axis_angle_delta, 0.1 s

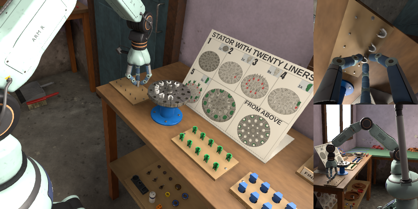R 492 215 39, 0 0 -100, 100 3 0, 19, tips 0 -17 146, 15 9 147, -15 8 146. Base. Camera 16 -510 568, 50 62 -60, 81 -59 7

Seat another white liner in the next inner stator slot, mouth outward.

position: 0.0 0.0 0.0; gripper: 1.0; thumb: 0.0 0.4 0.0; index: -0.4 -0.2 0.0; middle: 0.4 -0.2 0.0
base: 0.0 0.0 0.0
